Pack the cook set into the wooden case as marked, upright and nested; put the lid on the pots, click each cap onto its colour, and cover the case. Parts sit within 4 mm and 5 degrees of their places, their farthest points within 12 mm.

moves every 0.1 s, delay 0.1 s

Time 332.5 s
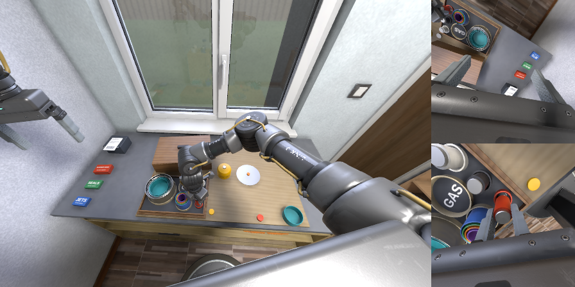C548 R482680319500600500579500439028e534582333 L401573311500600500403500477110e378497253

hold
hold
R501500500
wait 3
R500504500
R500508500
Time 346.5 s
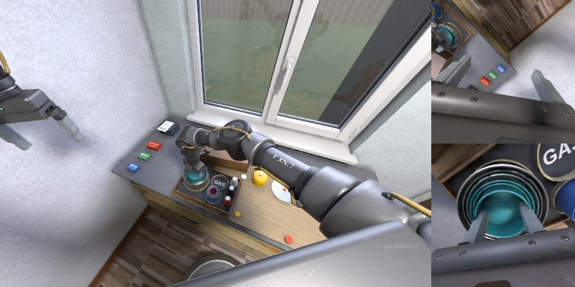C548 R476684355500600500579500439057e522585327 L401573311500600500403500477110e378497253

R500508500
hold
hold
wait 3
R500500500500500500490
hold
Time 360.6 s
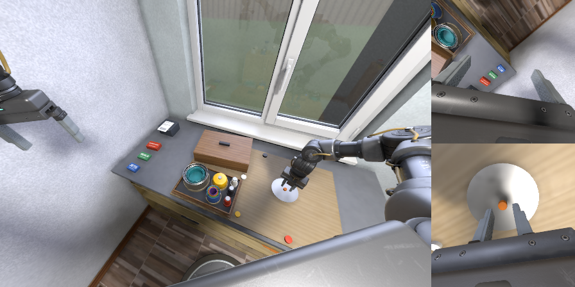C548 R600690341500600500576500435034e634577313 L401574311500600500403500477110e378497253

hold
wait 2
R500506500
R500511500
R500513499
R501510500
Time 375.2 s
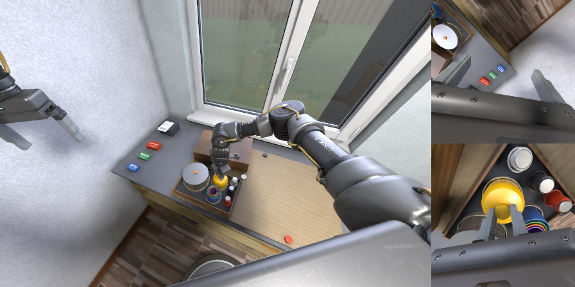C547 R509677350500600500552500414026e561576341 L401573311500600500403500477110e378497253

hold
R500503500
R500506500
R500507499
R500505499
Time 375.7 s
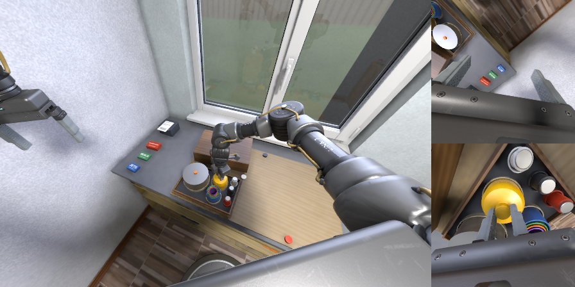C548 R510678350500600500552500414026e561577341 L401573311500600500403500477110e378497253

hold
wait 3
R501501501
hold
hold
hold
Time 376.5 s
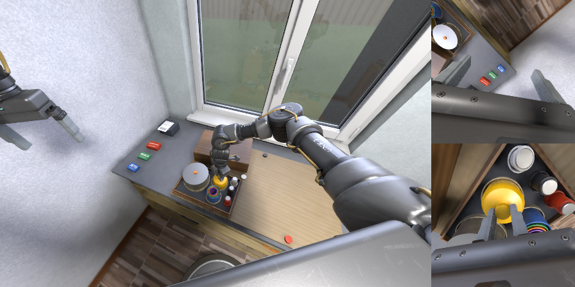C547 R510679350500600500552500414026e561578341 L401573311500600500403500477110e378497253

R501501501500500500510
hold
hold
hold
hold
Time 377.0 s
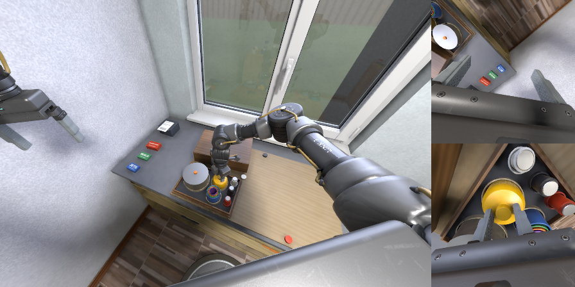C548 R510680350500600500552500414036e561578340 L401574311500600500403500477110e378497253

hold
hold
R500494499
R501487500
R503475501500495500500
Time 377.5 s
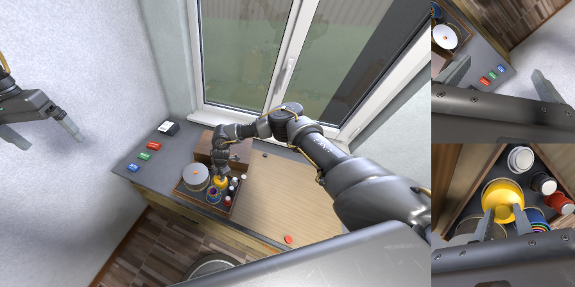C548 R510678350500600500552500414036e561578340 L401573311500600500403500477110e378497253

R508469502500490500508
R523472506500486500500e522473504
R540481511500486500500
R551488515499486500500
R553493516499486500500
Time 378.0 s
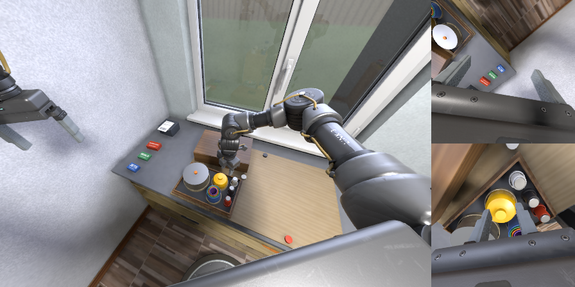C547 R521666353500600501567501426044e571567342 L401574311500600500403500477110e378497253

R554500516500486500500
R550510514500486500500
R537526511500486500500e521511495
R525541507500486499500e505520497
R512548503500486499500e492526499
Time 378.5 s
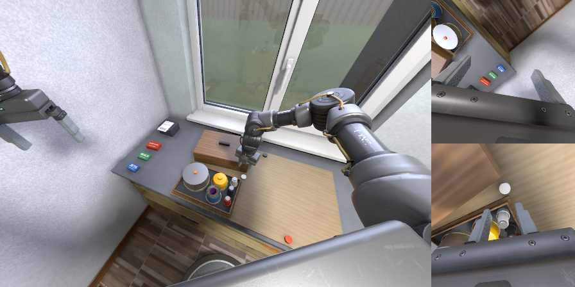C547 R544672360500600500583500444044e589566340 L401573311500600500403500477110e378497253

R504546502501486500500e489529499
R500537500501486500500e493528497
R499525500501488500500e497523496
R500512500500492500500
hold
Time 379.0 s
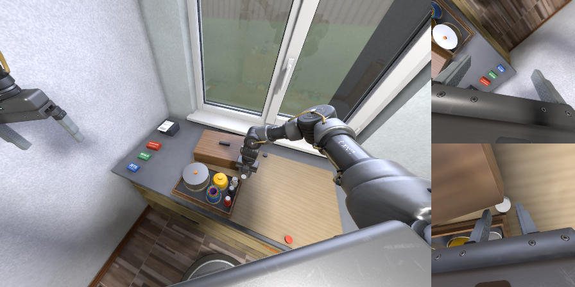C548 R546691361500600500594500465044e585580338 L401573311500600500403500477110e378497253

hold
hold
hold
R500506500
R499511500
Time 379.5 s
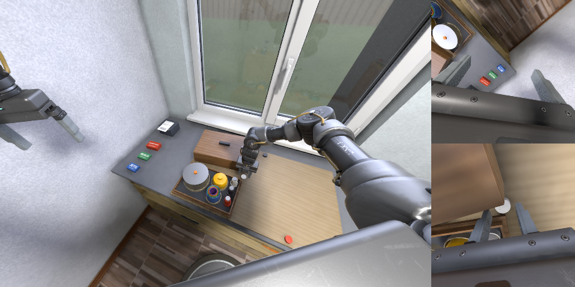C548 R546691361500600500594500466044e585580338 L401573311500600500403500477110e378497253

R499513499
R500509500
R500507500
R500505500501500500460
R500503500500500500460
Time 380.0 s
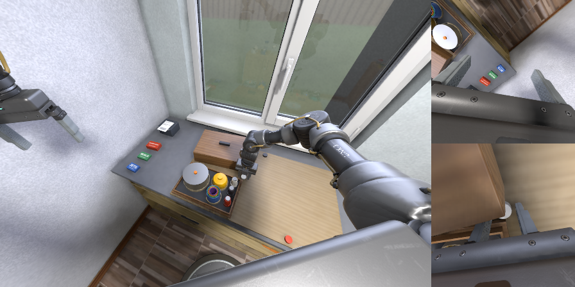C548 R545696361500600500594500466044e584584338 L401573311500600500403500477110e378497253

R500502500500500500460
R500501500500500500463
hold
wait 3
R500496500
R500490500
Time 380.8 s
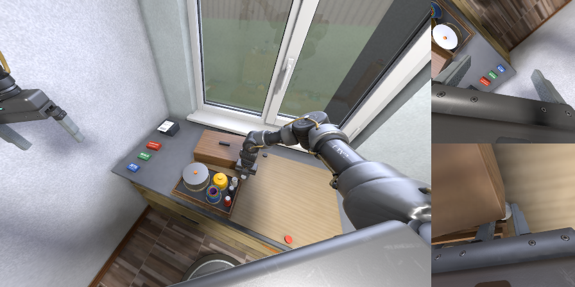C548 R546696361500600500594500466029e583584338 L401573311500600500403500477110e378497253

R500479500
R499470499
R496462497
R492458493
R482463487
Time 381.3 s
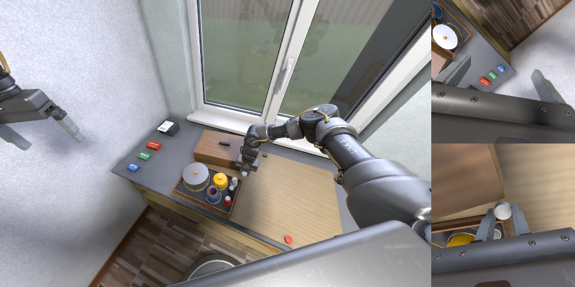C548 R545685360500600501594500466029e587577339 L401573311500600500403500477110e378497253

R474471480e489482505
R469485476e481492505
R470494477e480498504
R478504484
R488510491
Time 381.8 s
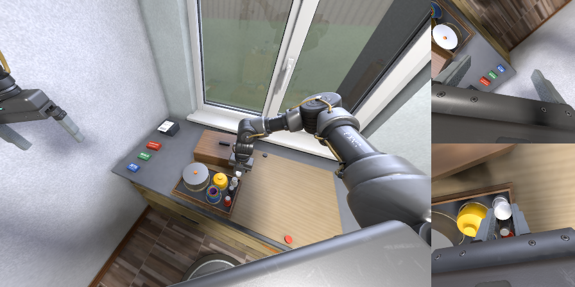C548 R532673350500600500594500466029e581570341 L401573311500600500403500477110e378497253

R496509496
hold
hold
hold
hold
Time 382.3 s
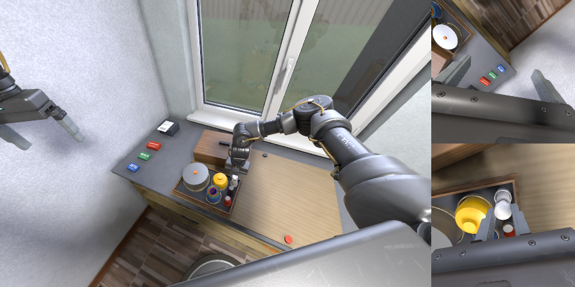C548 R530676349500600500594500466029e579572341 L401573311500600500403500477110e378497253

R500504501
R501508501
R501510500
R500509500
R500507500
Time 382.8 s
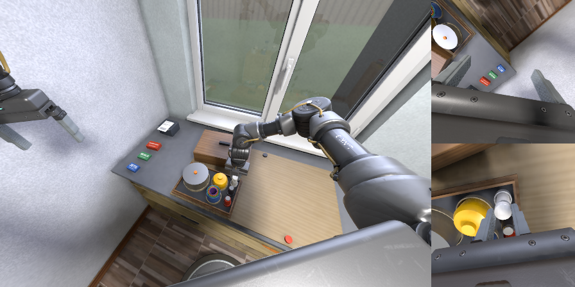C548 R530679349500600500594500466029e579574341 L401573311500600500403500477110e378497253

R500506500
R500506500
R500509499
R500511499
R500513500
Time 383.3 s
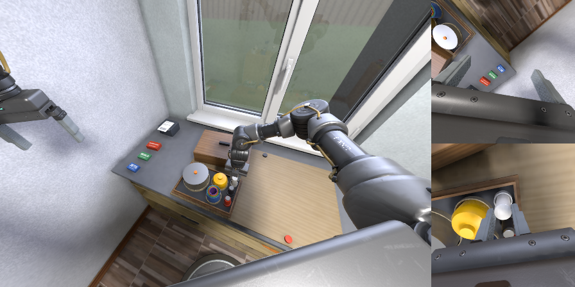C547 R530680350500600501594500466029e578575341 L401573311500600500403500477110e378497254

hold
R501512500
hold
hold
R501505500
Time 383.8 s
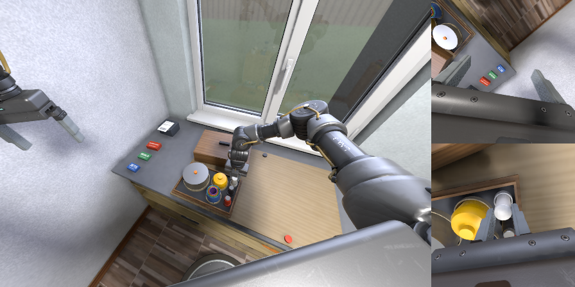C547 R530681350500600501594500466029e578576341 L401573311500600500403500477110e378497254

R501500500
R501495500
R500491500
R500491499
R500495499
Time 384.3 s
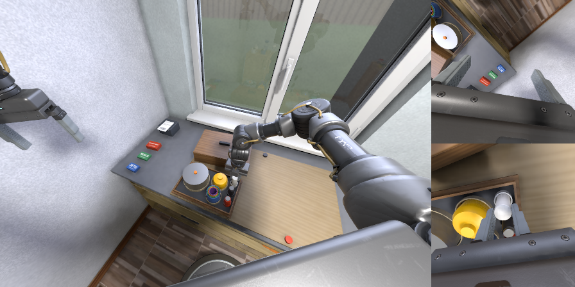C548 R530679349500600500594500466029e579575340 L401573311500600500403500477110e378497253

hold
hold
hold
R500504500
R500506499
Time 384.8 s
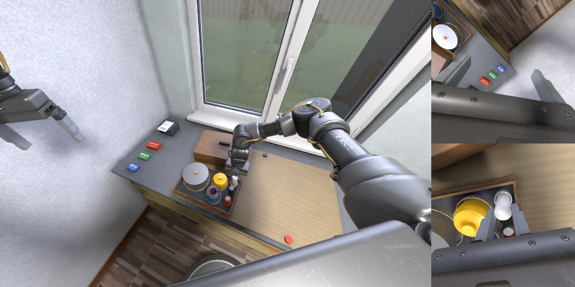C548 R530678349500600500594500466029e579574340 L401573311500600500403500477110e378497253

R500507499
R500505500
hold
R500501500
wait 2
R500501500500500500511
